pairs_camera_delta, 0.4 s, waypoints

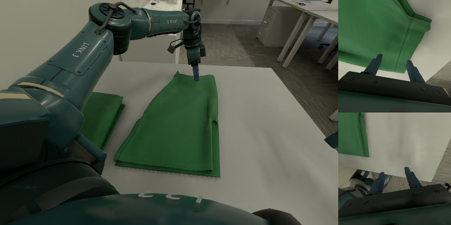R 329 52 277, -26 71 65, 95 7 30, 54. L 120 -170 654, 24 71 66, 11 -69 71, 66. Base. Head 35 45. Camera 1176, 0 -71 -71

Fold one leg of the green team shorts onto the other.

R: position x=+0 y=+0 z=+0 rotation rx=+0.0 ry=+0.4 rz=+0.3 | L: position x=+0 y=+13 z=+10 rotation rx=+1.1 ry=-3.9 rz=+4.0 grip=+3 | base forward=+0 left=+0 turn_left=+0.0
